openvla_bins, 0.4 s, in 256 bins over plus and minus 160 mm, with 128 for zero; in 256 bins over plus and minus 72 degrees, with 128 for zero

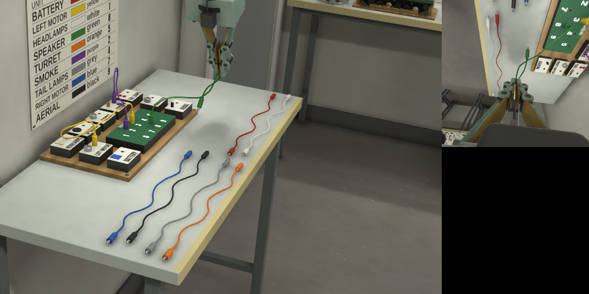R 0 -202 1837, 6 67 74, -94 -21 27, 2. Camera 1577, 8 -89 -44

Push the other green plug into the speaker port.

122 151 131 137 130 125 0
